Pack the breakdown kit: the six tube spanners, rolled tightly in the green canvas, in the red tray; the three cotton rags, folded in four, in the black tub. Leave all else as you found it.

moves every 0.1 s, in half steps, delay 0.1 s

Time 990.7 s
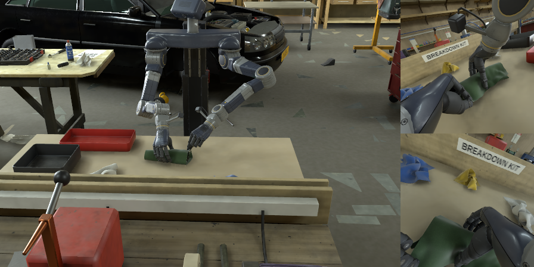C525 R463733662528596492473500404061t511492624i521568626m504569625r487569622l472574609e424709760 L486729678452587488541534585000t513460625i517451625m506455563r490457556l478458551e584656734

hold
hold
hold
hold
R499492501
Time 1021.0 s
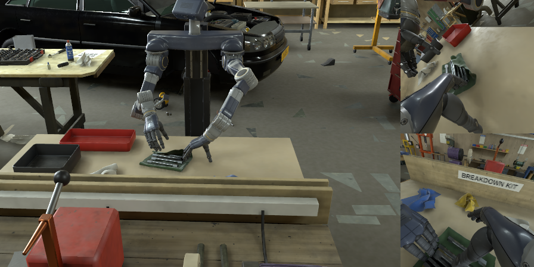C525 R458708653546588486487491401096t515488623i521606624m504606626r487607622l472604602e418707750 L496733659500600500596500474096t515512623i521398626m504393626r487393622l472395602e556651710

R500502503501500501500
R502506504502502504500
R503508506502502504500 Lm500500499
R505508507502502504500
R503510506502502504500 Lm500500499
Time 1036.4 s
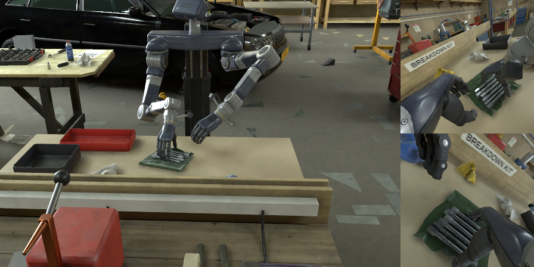C525 R463733674507600498469500405096t515487623i521605625m504606625r487607622l472604602e426714759 L497709667462591515568517571044t515483624i521424625m504423625r487423622l473421609e583628723

hold
hold
R500500503i500502499
Ri500503498
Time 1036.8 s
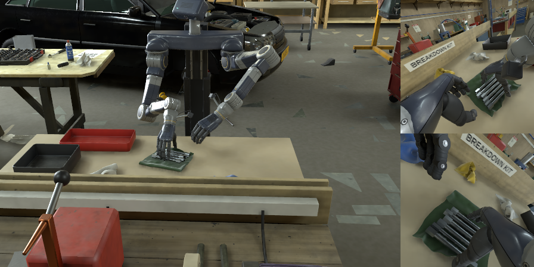C525 R463732674507600498469500405096t515488623i521602625m504606625r487607622l472604602e426714759 L497709667462591515568517571044t515483624i521424625m504423625r487423622l473421609e583628723

Ri500504498
Ri500505498
Ri500505498
Ri500505498
Ri500505498
Ri501505498
R499496501t500511502i500496501m500494501r500495500l501497502
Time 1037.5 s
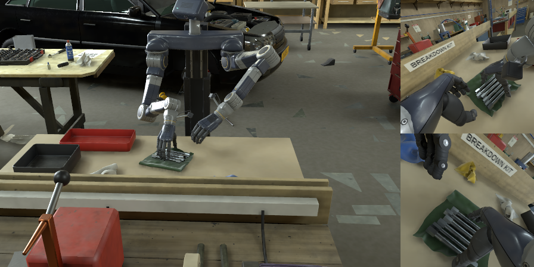C525 R463733674507600498469500405096t515488623i521605625m504606625r487607622l472604602e426715759 L497709667462591515568517571044t515483624i521424625m504423625r487423622l473421609e583628723

R500490500t500518502i500488501m500487501r500488500l501491505
R500482500t500516501i500494501m500488500r500488500
R500476500500498500500t500512500i500503499m500501500r500489500l500492504
R498472496t500512500r500488500l500492503
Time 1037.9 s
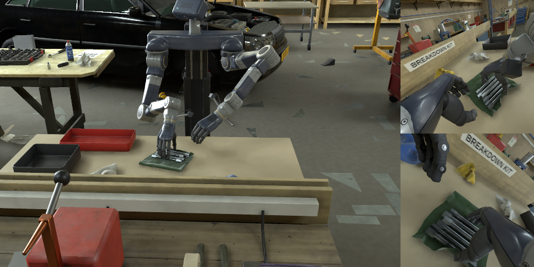C525 R463730674507600498470500405078t515503624i521597626m504595625r487595622l472596607e425714757 L497709667462591515568517571044t515483624i521424625m504423625r487423622l473421609e583628723

R495472490497500500500t500514500i500505499r500488500l500490502
R495474487496500499500t500503500i500498501m500500499r500505500l500496501
R494476483493500499500t500508499i500492502m500496500r500510500l499509497
R494480480493500499500t500502500i500495500m500497500r500494500l499503499
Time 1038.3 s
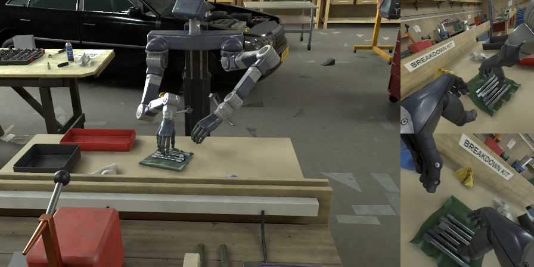C525 R463725671507600496470498405072t515514624i521602625m504600625r487589622l473584611e425712754 L497709667462591515568517571044t515483624i521424625m504423625r487423622l473421609e583628723

R492484479493500499500t500507500i500490499m500490500r500489500l500492499
R493486478491498498500t500501500i500492499m500489500r500489499
R493492478490500499500t500501500i500490500m500488500r500489499l500490499
R495498476489500500500t500501500i500488500m500488500r500495500l500496500
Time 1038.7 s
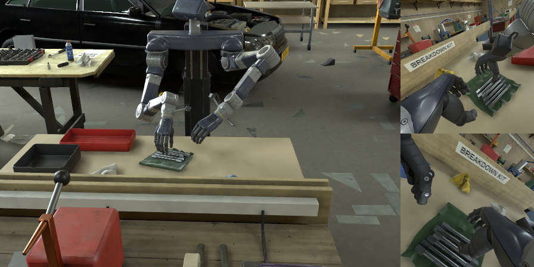C525 R461721666508599490471493405055t515520624i521590625m504589625r487580622l473579609e424711752 L497709667462591515568517571044t515483624i521424625m504423625r487423622l473421609e583628723

R496502475486500501500t500501500i500488500m500488500r500495500l500496500
R493504475486500501500t500502500i500489500m500488500r500497500l500498500e493500502
R493504478489500500500t500502500i500495500m500495500
R494502480492500500500i500495500m500496500
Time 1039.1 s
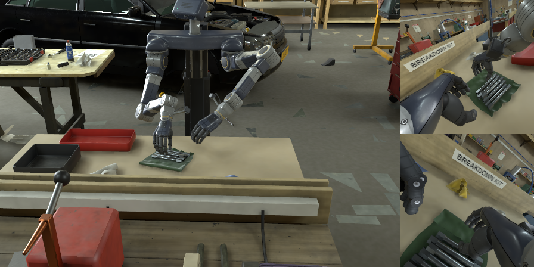C525 R460722659507598481471484406039t515521624i521575626m504574626r487573621l473574609e423711753 L497709667462591515568517571044t515483624i521424625m504423625r487423622l473421609e583628723

R497502486492500500500t500508498i500495499m500497499
R497500492t501520495i500489498m500494498
Rt500504500i500497500m500498500
Rt500492502i500502501m500501501
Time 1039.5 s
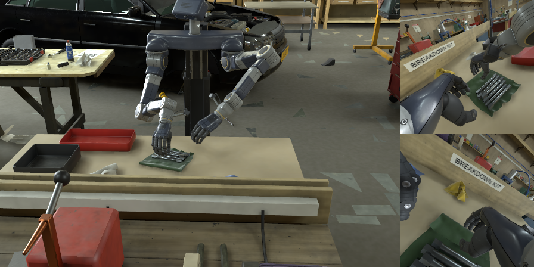C525 R459723656507597477471480407018t516534622i521566624m504569624r487572621l473574609e423711753 L497709667462591515568517571044t515483624i521424625m504423625r487423622l473421609e583628723

Ri500505501
hold
Rt500498500
hold
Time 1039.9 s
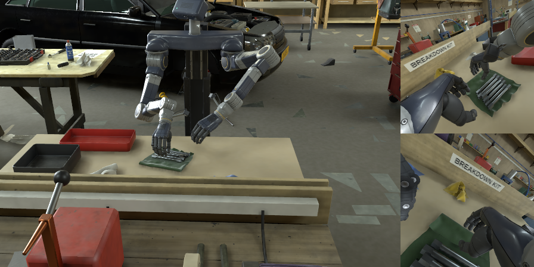C525 R459723656507597477471480407034t515522624i521571625m504571625r487572621l473574609e423711753 L497709667462591515568517571044t515483624i521424625m504423625r487423622l473421609e583628723

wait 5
R500500500
R500502500
R499504501503500500500
R497508500504500501500
R497510500504500501500
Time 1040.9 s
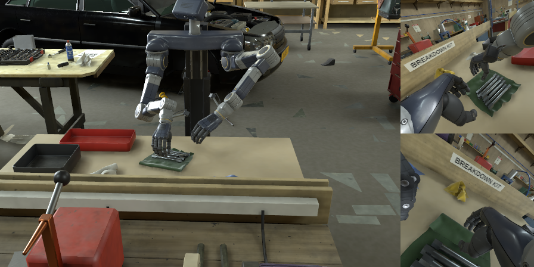C525 R459723656507597478471481406034t515522624i521571625m504571625r487572621l473574609e423711753 L497709667462591515568517571044t515483624i521424625m504423625r487423622l473421609e583628723

R497510500506500500500
R497508500506500500500
R499510499506500500500
R499510499506500500500
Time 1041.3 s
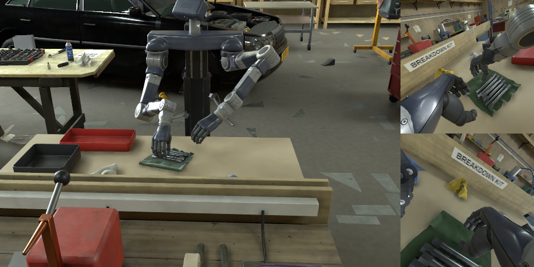C525 R459726656507598482471485406034t515522624i521571625m504571625r487572621l473574609e423710751 L497709667462591515568517571044t515483624i521424625m504423625r487423622l473421609e583628723

R497508500504500501500
R497510500506500503500
R500510500506500503500
R500510500506502500500
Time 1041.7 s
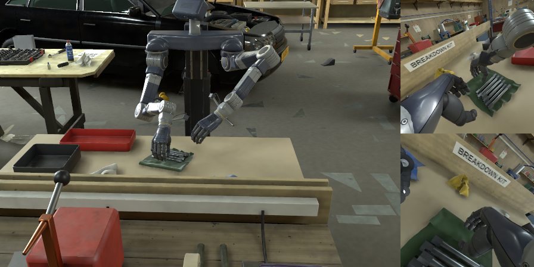C525 R458729655506599487471489405034t515522624i521571625m504571625r487572621l473574609e424709750 L497709667462591515568517571044t515483624i521424625m504423625r487423622l473421609e583628723

R497510500
R497508500503500500500
R497510503
R499510501
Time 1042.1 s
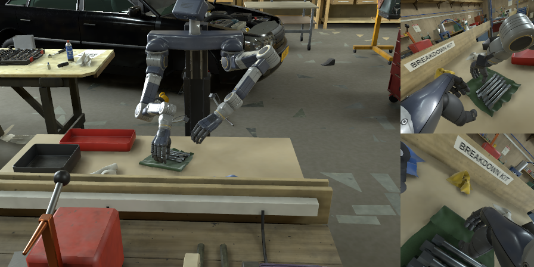C525 R458731655506599490470492405034t515522624i521571625m504571625r487572621l473574609e424709750 L497709667462591515568517571044t515483624i521424625m504423625r487423622l473421609e583628723

R499510501501500499500
R500508503
R500508503
Rt499497501
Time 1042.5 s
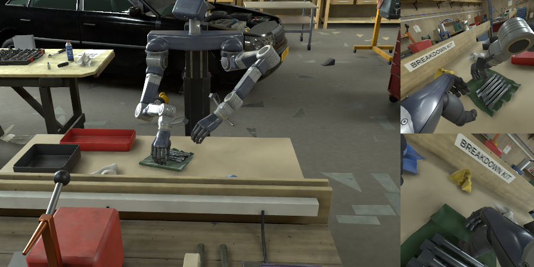C525 R458733655507599490470493405032t515524624i521571625m504571625r487572621l473574609e424709750 L497709667462591515568517571044t515483624i521424625m504423625r487423622l473421609e583628723

hold
Rt499496501
hold
Rt500496500
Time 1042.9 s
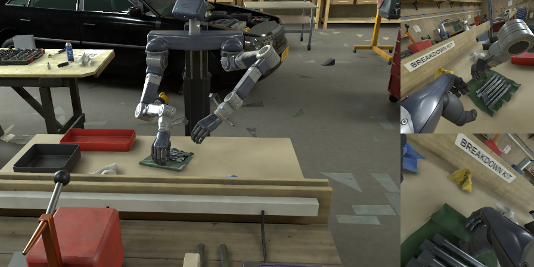C525 R458734655506599490470493405032t515524624i521571625m504571625r487572621l473574609e424709750 L497709667462591515568517571044t515483624i521424625m504423625r487423622l473421609e583628723

R500500503
R500500500t500504500i500495500m500495500r500495500l500495500
R499500499
R498498496i500495500m500495500r500495500l500495500
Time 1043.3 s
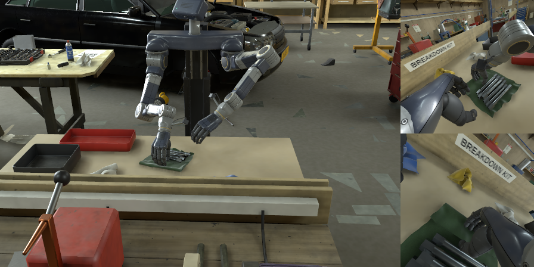C525 R458734655506599490470493405029t515525624i521569625m504568626r487569621l472571609e424709750 L497709667462591515568517571044t515483624i521424625m504423625r487423622l473421609e583628723

R497498494t500505500i500495500m500495500r500495500l500495500
R497498494i500495500m500495500r500495500l500495500
R497498494t500504500i500495500m500494500r500495500l500495500
R498498496t500505500i500495500m500494500r500495500l500495500
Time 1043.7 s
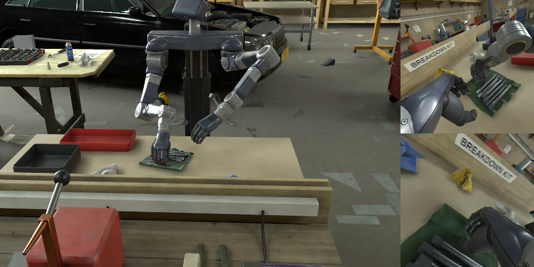C525 R458734653506599490470493405017t515530625i521562625m504562626r487563621l472565609e424709749 L497709667462591515568517571044t515483624i521424625m504423625r487423622l473421609e583628723

R498498496t500505500i500495500m500494500r500495500l500495500
R498500496t500505500i500495500m500494500r500495500l500495500
R498500496t500505500i500494500m500494500r500495500l500495500
R498500496t500506500i500494500m500494500r500495500l500495500
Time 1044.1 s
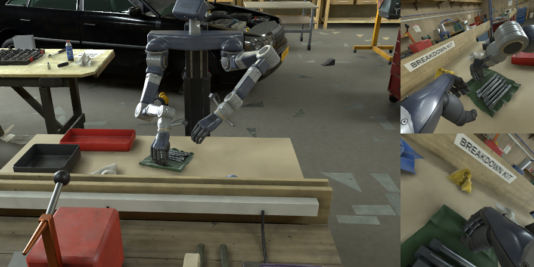C525 R457734652506599490470493405006t515535625i521557626m504555626r487557622l472559609e424708748 L497709667462591515568517571044t515483624i521424625m504423625r487423622l473421609e583628723

R497500494t500506499i500494499m500494499r500495500l500495500
Rt500506499i500493498m500494499r500495500l501495500
Rt500507499i500496499m500498499r500494500l501494500
Rt501514496i499493498m500497498
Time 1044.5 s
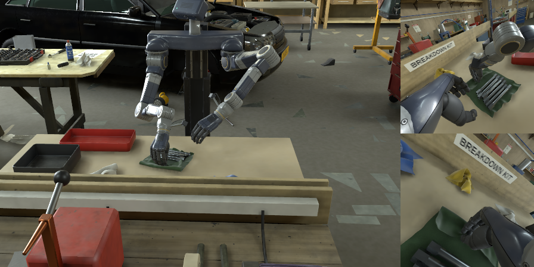C525 R457734651506599490470493405000t515537625i521552626m504549626r487551622l472552609e424708747 L497709667462591515568517571044t515483624i521424625m504423625r487423622l473421609e583628723

R499500501t502523491i499488495m501494496
Rt502527489i499485494m501492496
hold
Rt502525489
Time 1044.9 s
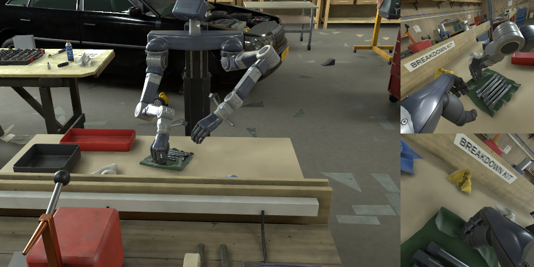C525 R457734651506599490470493405000t517540625i524552626m504548625r487547622l473549609e424708747 L497709667462591515568517571044t515483624i521424625m504423625r487423622l473421609e583628723

Rt501525489
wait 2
R500498503
R500494503
R500490500
R500486500
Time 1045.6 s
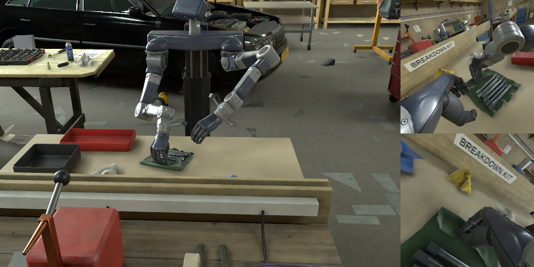C525 R457733651506599490470493405000t517540625i525552626m504547625r487547622l473549609e424707747 L497709667462591515568517571044t515483624i521424625m504423625r487423622l473421609e583628723

R500486503
R500486503
R499488501
R499488501
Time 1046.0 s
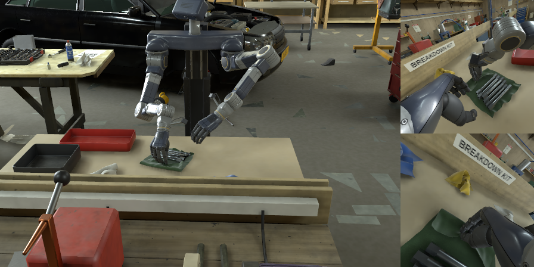C525 R457731651506599490470493405000t517540625i525552626m504547625r487547622l473549609e424707746 L497709667462591515568517571044t515483624i521424625m504423625r487423622l473421609e583628723

R499490501
hold
R500496503
hold
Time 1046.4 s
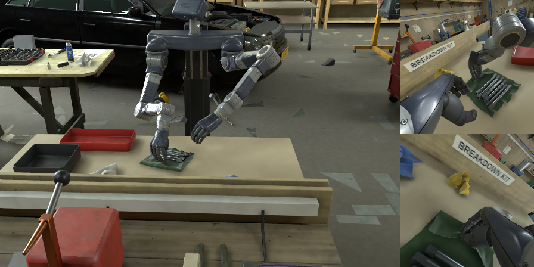C525 R457729651506599490470493405000t517540625i525552626m504547625r487547622l473549609e424706746 L497709667462591515568517571044t515483624i521424625m504423625r487423622l473421609e583628723

hold
hold
R498498496499500501500
R497496492496500502500
R495494487494500503500
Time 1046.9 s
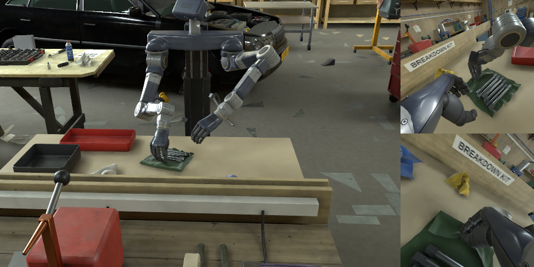C525 R457729650506599490470492405000t517540625i525552626m504547625r487547622l473549609e424706746 L497709667462591515568517571044t515483624i521424625m504423625r487423622l473421609e583628723

R492494485494500503500
R494494483493500502500
R492494485490500502500i494486494e494494495
R492496485490500502500
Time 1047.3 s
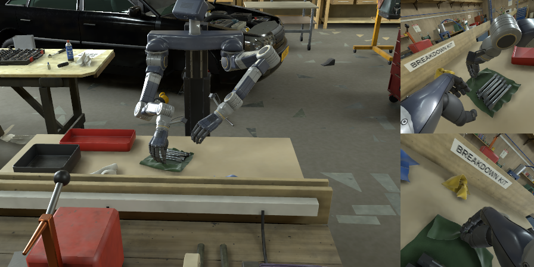C525 R455728646504599485471487405000t517540625i525552626m504547625r487547622l473549609e423705745 L497709667462591515568517571044t515483624i521424625m504423625r487423622l473421609e583628723

R492496485489500503500
R495496485490500505500i499484493
R495498487492500503500
R498498490493500502500
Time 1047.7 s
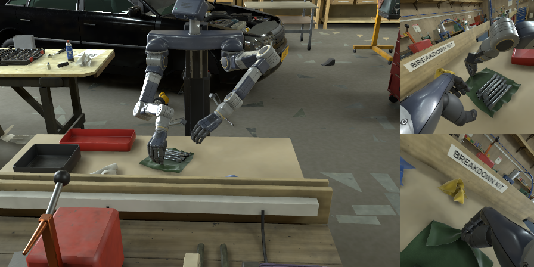C525 R454727642501597478471479407000t517540625i525552626m504547625r487547622l473549609e423705745 L497709667462591515568517571044t515483624i521424625m504423625r487423622l473421609e583628723

R497498494494500500500i493487494
Ri492488495
hold
hold
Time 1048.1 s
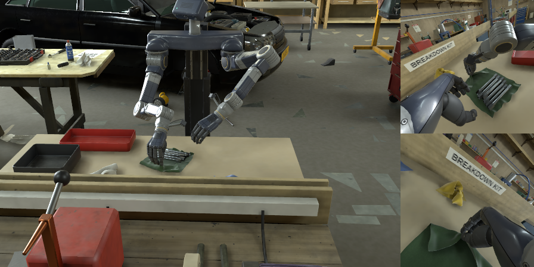C525 R453727640501597475471476407000t516542625i521553626m504548625r487547622l473549609e423705745 L497709667462591515568517571044t515483624i521424625m504423625r487423622l473421609e583628723

Ri499484493
hold
hold
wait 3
R500504500
